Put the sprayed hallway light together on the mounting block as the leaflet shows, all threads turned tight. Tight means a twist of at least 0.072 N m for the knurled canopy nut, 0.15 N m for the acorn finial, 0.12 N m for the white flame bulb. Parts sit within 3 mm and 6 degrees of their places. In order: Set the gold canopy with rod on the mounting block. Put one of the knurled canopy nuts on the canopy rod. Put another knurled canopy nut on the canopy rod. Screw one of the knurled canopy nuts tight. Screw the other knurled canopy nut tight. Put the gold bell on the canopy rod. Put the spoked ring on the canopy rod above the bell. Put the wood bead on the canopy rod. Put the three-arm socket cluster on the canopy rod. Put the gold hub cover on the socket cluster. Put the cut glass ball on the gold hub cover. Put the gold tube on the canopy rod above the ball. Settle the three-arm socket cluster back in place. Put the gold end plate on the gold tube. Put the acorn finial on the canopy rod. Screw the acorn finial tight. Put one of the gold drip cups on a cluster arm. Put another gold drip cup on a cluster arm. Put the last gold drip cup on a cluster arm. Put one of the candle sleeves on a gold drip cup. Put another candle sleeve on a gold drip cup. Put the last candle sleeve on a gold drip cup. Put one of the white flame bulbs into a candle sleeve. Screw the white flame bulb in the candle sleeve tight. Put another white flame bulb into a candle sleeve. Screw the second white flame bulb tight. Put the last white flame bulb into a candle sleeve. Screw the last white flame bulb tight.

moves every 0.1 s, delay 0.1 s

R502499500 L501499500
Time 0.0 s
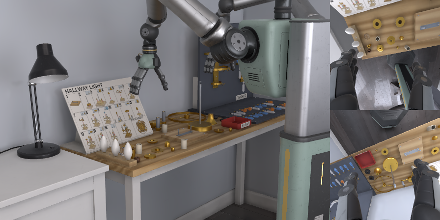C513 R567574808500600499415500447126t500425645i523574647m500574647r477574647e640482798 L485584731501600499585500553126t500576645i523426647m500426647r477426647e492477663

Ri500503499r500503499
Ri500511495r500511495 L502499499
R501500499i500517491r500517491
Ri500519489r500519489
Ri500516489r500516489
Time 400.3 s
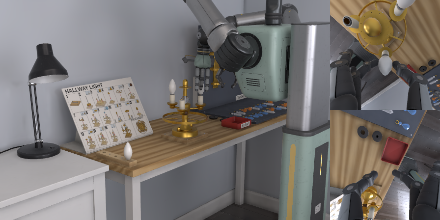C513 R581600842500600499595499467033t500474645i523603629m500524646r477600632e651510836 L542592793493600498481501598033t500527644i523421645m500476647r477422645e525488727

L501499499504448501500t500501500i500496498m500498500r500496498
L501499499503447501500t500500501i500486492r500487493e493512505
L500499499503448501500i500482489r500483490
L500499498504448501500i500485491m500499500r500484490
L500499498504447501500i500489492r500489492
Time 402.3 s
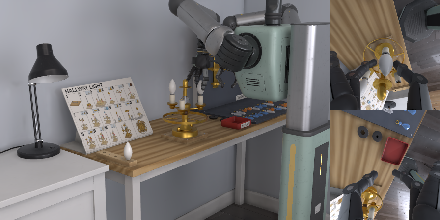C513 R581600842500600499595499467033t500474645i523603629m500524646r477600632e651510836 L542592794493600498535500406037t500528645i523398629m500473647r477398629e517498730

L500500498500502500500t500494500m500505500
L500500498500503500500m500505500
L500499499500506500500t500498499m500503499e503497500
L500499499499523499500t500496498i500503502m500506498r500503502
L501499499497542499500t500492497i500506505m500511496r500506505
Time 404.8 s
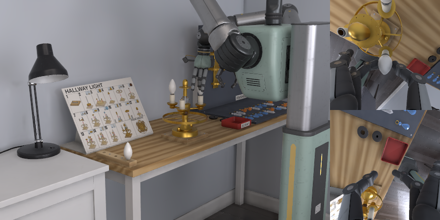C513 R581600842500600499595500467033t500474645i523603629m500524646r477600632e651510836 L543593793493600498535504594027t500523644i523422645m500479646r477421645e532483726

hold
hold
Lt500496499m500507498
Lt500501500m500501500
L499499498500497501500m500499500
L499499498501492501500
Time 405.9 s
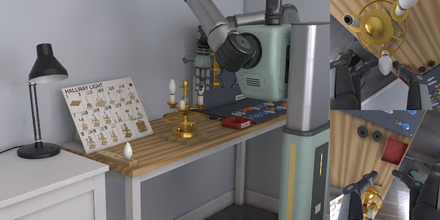C513 R580600842500600499595499467033t500474645i523603629m500524646r477600632e651510836 L543593793493600498478500598034t500527645i523422645m500476646r477421645e525488727

L501499498504445501500i500490495m500498500r500490495
L500499498504444501500i500486492r500487492e491513504
L500499499504445500500i500483490r500489493
L500500499504445500500i500485490r500489491
L500500499504444501500i500489492r500487490
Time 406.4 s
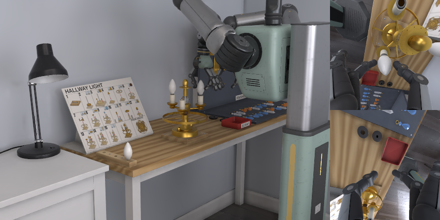C513 R581600842500600499595500467033t500474645i523603629m500524646r477600632e651511836 L543592793494600498405494530037t500528645i523407636m500474646r477411640e519495729

L500499499503445501500i500493495e500505504
L501499499504445501500e503499502
L501499499504444501500r500496496e502499501
L500499498504445500500e502500501
L499499499504444500500r500498498e501501501
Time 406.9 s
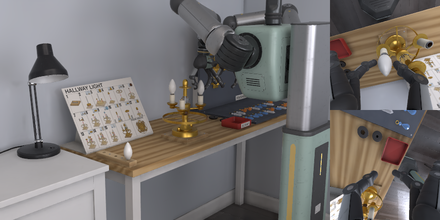C513 R581600842500600499595500467033t500474645i523603629m500524646r477600632e651510836 L543593794493600498426493434037t500528645i523398630m500474646r477399631e519496730

L499499499504448501500r500496496e499504502
L500500498503468501500r500496496
L501500498501488500500
Lr500496496
Lr500496496
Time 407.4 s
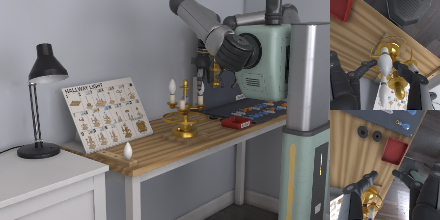C513 R581600842500600499595499467033t500474645i523603629m500524646r477600632e651510836 L543593794493600498476496403037t500528645i523398630m500474646r477400632e518497730

L500499498t500499500m500501500r500497497
L500499498500501500500t500496500m500505500
hold
L500499499500502500500t500496500m500504500e504497501
L500499499500506500500t500499500
L500499498499522500500t500497499i500502501m500506498r500498498
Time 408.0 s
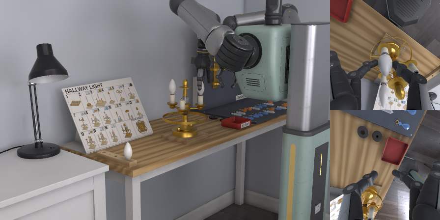C513 R581600842500600499595499467033t500474645i523603629m500524646r477600632e651510836 L543592794493600498474496404030t500525645i523398630m500478647r477401632e519496730

L500499498498538500500t500493498i500505504m500512496r500501501
L501499498497546499500t500491497i500506505m500514495r500504503
L501499498497546499500t500492498i500506505r500506504e511489499
L500499498497542500500t500491498i500506505m500514496r500506504
L500499497497537500500i500507505r500507504
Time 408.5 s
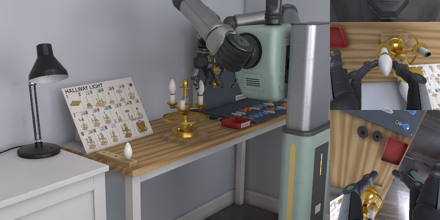C513 R581600842500600499595499467033t500474645i523603629m500524646r477600632e651510836 L543593794493600498417493444027t500523644i523405635m500479646r477407637e523491728

L500499497498535500500i500507504r500507504
L500499497498535499500i500507504r500507504
L500499497497536499500i500507504r500507504e511492499
L500499498501496500500i500507504r500507504
Lt500492497i500507504r500507503
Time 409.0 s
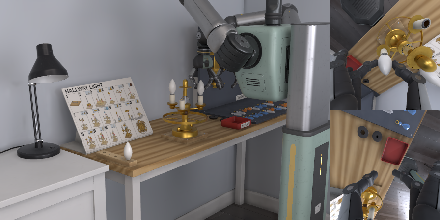C513 R581600842500600499595499467033t500474645i523603629m500524646r477600632e651510836 L543593794494600498400494500027t500523645i523414641m500479646r477416642e526488727

hold
hold
hold
L500499498499500501500
L499500498t500489496m500519493
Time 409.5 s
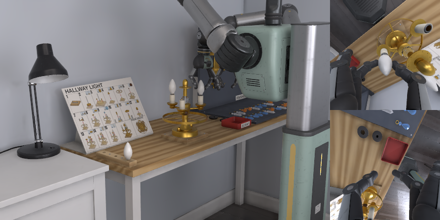C513 R581600842500600499595500467033t500474645i523603629m500524646r477600632e651511836 L543593794494600499402493484026t500523644i523421645m500479646r477423645e525489728

L499500498499501500500t500488496m500520493
L499499498500503500500m500520492
L499499498500509500500t500488496
L499499498499515500500
L500500498498518500500
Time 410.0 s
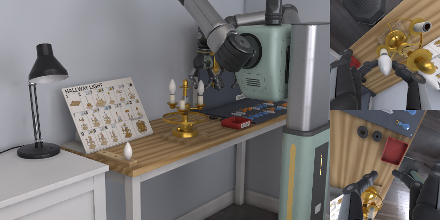C513 R581600842500600499595499467033t500474645i523603629m500524646r477600632e651511836 L543593794493600498400493493026t500523644i523421645m500479646r477423645e525488728

L500500498499519500500
L500499498499520500500
L500500497498519500500
L499500495499512500500
hold
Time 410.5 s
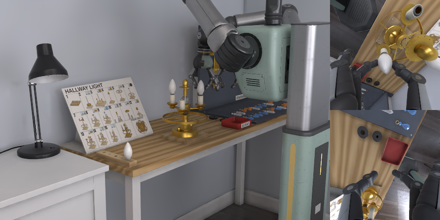C513 R581600842500600499595499467033t500474645i523603629m500524646r477600632e651510836 L543593795493600498403494525026t500523644i523421645m500479646r477423645e527486727

hold
L498499494499501501500t500491497m500515495
Lt500497499m500505499
L499498495t500501500m500499500
hold
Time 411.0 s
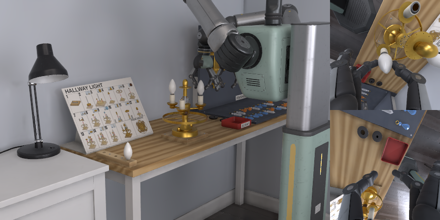C513 R581600842500600499595499467033t500474645i523603629m500524646r477600632e651510836 L543592794493600498404494526027t500523644i523421645m500478646r477423645e528486727

Lt500501500
L499497497t500501500m500501500
L500488498t500503500i500498499m500498500r500498499
L501477499t500506500i500491495m500495499r500491495
L501466499i500486492m500494499r500487493
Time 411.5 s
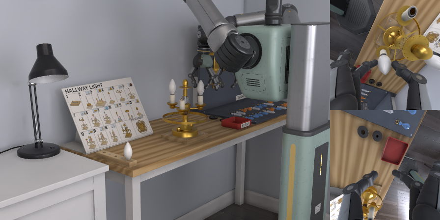C513 R580600842500600499595499467033t500474645i523603629m500524646r477600632e651511836 L542590793493600497404494527032t500525644i523420645m500476647r477422645e528485726

L501460495i500486492m500496500r500482490e509480485
L499468477500499499500i500488492e497480476
L496481459501498499500i500493494r500490493e481483466
L487497446501496498500r500494495e467490460
L479507440501496498500i500495495e461495457
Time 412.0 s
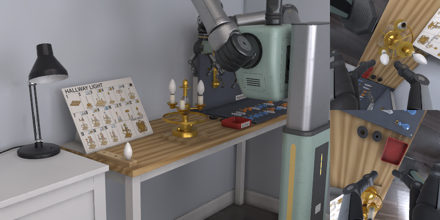C513 R581600842500600499595500467033t500474645i523603629m500524646r477600632e651510836 L542575782493600499403494525043t500530645i523402633m500470646r477401632e522474710

L472516442500496498500e461502458
L465521446500495498500e463508459
L462524451500496498500i500498499r500499499e466512460
L460525453500496499500e468514460
L459526454501496499500e470518460
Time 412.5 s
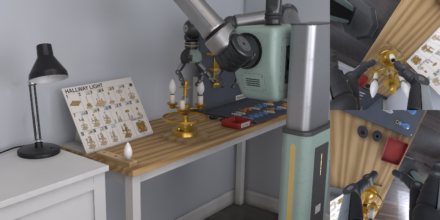C513 R581600842500600499595499467033t500474645i523603629m500524646r477600632e651511836 L524585753498600499401498517043t500531645i523397629m500470646r477398630e502478686

L457527454501496499500e463531456
L456527454501495499500e457547451
L457526455501495499500e464551449
L457526455500496499500e476546448
L458526455500496499500e485544449
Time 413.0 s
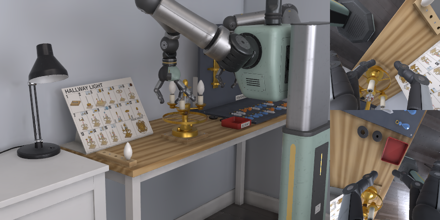C513 R580600842500600499595499467033t500474645i523603629m500524646r477600632e651511836 L501600729501600502400501509043t500531645i523397629m500470646r477399630e484501658

L458526455501496499500
L457526455501496499500
L457526456501496500500
L458526456500495500500e506534461
L464522461500496500500
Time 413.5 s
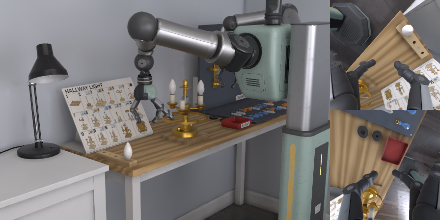C513 R580599841500600499595500467033t500474645i523603629m500524646r477600632e651510836 L478614706503600504400503502043t500531645i523397629m500470646r477399630e484521631

L470518467500497500500
L478513477501498500500e505518486
L486508485500498500500
L493504492
L497501496
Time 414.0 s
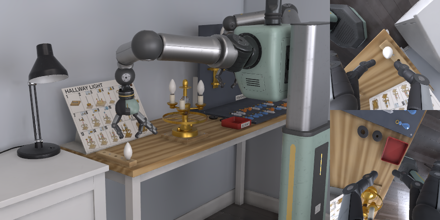C513 R580599841500600499595499467033t500474645i523603629m500524646r477600632e651510836 L465622692505600505400505497043t500531645i523397629m500470646r477399630e487529623

hold
hold
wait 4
L501499500
L501499501
L502499502
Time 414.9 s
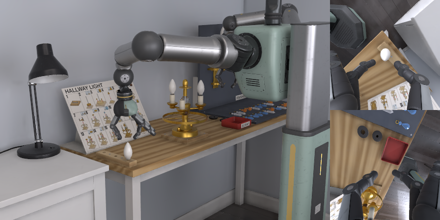C513 R580599841500600499595499467033t500474645i523603629m500524646r477600632e651510836 L464623692504600505400504497043t500531645i523397629m500470646r477399630e487529623

hold
hold
hold
L502510500501500500500
L502520502
